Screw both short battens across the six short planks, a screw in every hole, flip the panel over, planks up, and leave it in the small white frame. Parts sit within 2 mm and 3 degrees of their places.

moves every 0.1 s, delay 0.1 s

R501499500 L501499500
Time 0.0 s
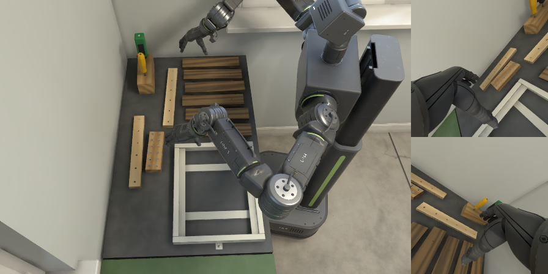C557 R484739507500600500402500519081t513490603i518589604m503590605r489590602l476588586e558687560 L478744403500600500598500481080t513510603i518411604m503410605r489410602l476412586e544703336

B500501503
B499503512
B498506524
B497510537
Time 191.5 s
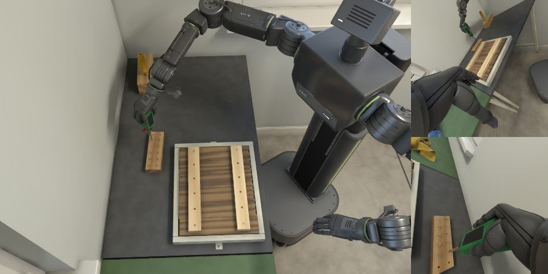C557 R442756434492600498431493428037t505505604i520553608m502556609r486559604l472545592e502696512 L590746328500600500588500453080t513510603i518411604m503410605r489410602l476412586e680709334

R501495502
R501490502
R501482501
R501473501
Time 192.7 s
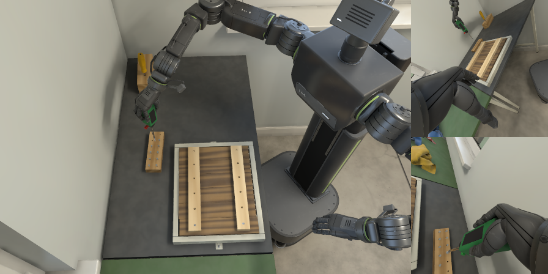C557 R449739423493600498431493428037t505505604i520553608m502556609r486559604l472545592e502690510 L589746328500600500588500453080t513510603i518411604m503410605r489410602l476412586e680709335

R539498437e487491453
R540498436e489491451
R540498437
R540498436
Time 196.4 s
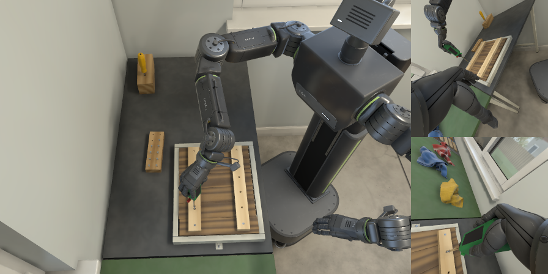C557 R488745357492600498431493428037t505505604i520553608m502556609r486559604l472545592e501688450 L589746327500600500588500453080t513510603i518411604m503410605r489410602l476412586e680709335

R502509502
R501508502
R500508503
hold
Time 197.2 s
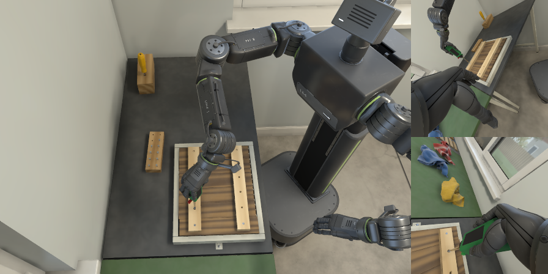C557 R488747358492600497431492428037t505506604i520553608m502556609r486559604l472545592e501690450 L590746328500600500588500453080t513510603i518411604m503410605r489410602l476412586e680709334

hold
R499510502
hold
hold
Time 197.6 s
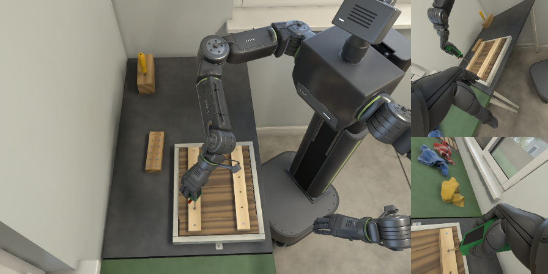C557 R488748358492600498431492428037t505505604i520553608m502556608r486559604l472545592e501690450 L590746328500600500588500453080t513510603i518411604m503410605r489410602l476412586e680709334

hold
hold
hold
R499510503
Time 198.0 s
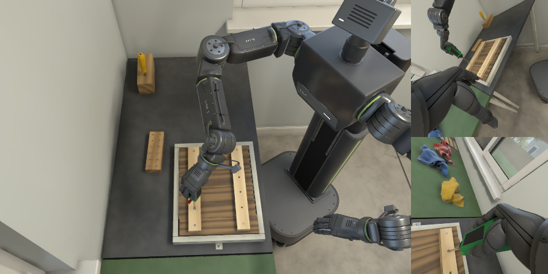C557 R488748358491600498431492428037t504505604i520553608m502556608r486559604l472545592e501690450 L590746328500600500588500453080t513510603i518411604m503410605r489410602l476412586e680709334

hold
hold
hold
hold
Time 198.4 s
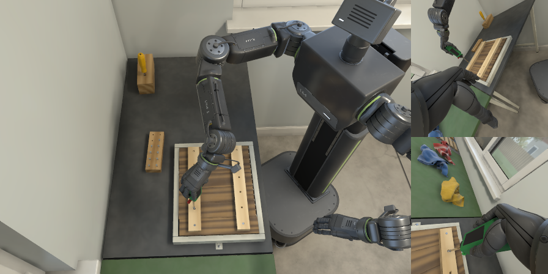C557 R488748358491600497431492428037t504506604i520553608m502556608r486559604l472545592e501690450 L590746328500600500588500453080t513510603i518411604m503410605r489410602l476412586e680709334

hold
hold
hold
hold
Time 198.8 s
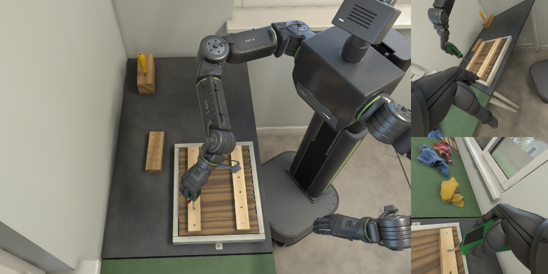C557 R488748358491600497431492428036t504506604i520553608m502557608r486559604l472545593e501690450 L590746328500600500588500453080t513510603i518411604m503410605r489410602l476412586e680709334

hold
hold
hold
hold
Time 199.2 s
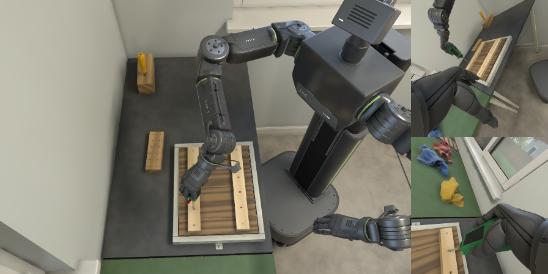C557 R488748358491600497431492428036t504506604i520553608m502557608r486559604l472545593e501690450 L590746328500600500588500453080t513510603i518411604m503410605r489410602l476412586e680709334

hold
hold
hold
hold
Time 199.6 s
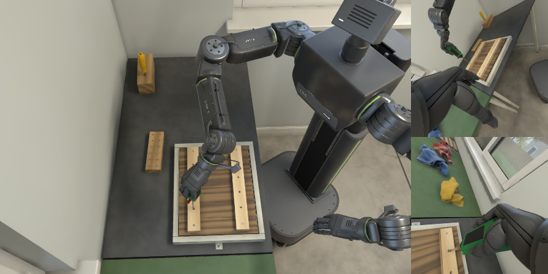C557 R488748358491600497431492428036t504506604i520553608m502557608r486559604l472545593e501690450 L590746328500600500588500453080t513510603i518411604m503410605r489410602l476412586e680709334

hold
hold
hold
R498510501
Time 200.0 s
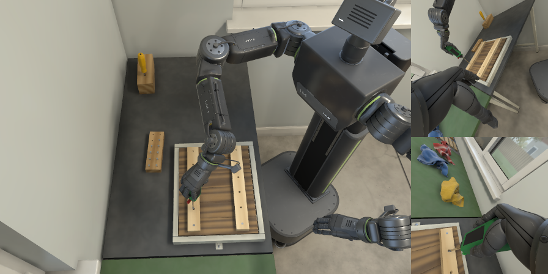C557 R488748358491600497431492428036t504506604i520553608m502557608r486559604l472545593e501690450 L590746328500600500588500453080t513510603i518411604m503410605r489410602l476412586e680709334

R497511501
hold
hold
R498512502
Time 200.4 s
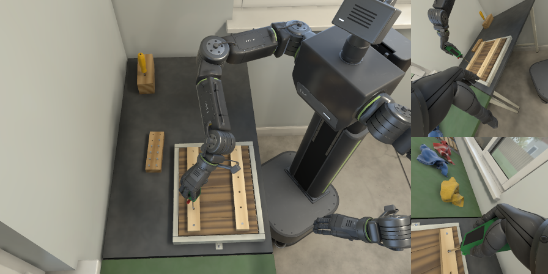C557 R488748357491600497431492428036t504506604i520553608m502557608r486559604l472545593e501690450 L590746328500600500588500453080t513510603i518411604m503410605r489410602l476412586e680709334

hold
hold
R499510502
hold
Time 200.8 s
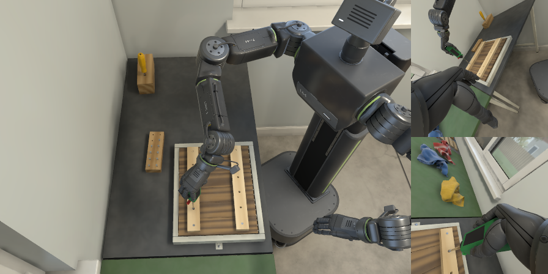C557 R488749357492600497431492428036t503506603i520552608m503556608r486559604l472545593e501691450 L590746328500600500588500453080t513510603i518411604m503410605r489410602l476412586e680709334

R499511502
hold
hold
R499511503
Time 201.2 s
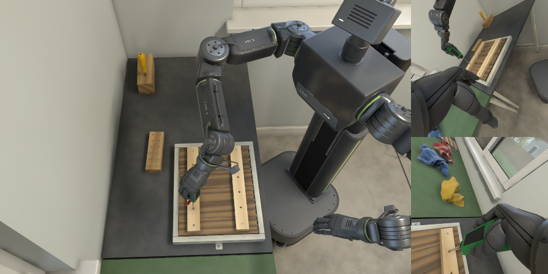C557 R488749357492600497431492428036t503505603i520552608m503556608r486559604l472545593e501691450 L590746328500600500588500453080t513510603i518411604m503410605r489410602l476412586e680709334

hold
hold
hold
R499511502
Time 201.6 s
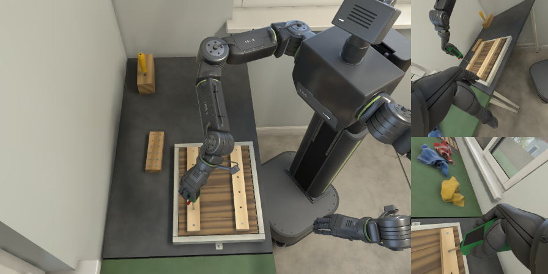C557 R488749357492600497431492428036t503505603i520552608m503556608r486559604l471545593e501691450 L590746328500600500588500453080t513510603i518411604m503410605r489410602l476412586e680709334

hold
hold
R500511503
hold
